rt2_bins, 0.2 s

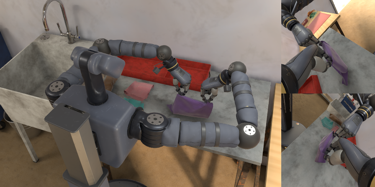R 456 -310 156, 0 -1 -100, -10 99 -1, 0, tips 17 40 123, 21 55 125, 7 45 63, -10 43 56, -22 42 51. L 445 -179 156, 0 0 -100, 8 100 0, 0, tips 16 -41 122, 16 -55 124, 7 -45 63, -10 -43 56, -22 -42 51. Base. Camera -539 -555 1141, 62 38 -68, 48 -88 -6

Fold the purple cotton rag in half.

0 133 130 138 128 128 128 255 128 128 128 128 128 128 128 128 128 128 128 128 128 128 128 134 130 137 128 129 138 255 128 128 128 128 128 128 128 128 128 128 128 128 128 128 128 128 128 128
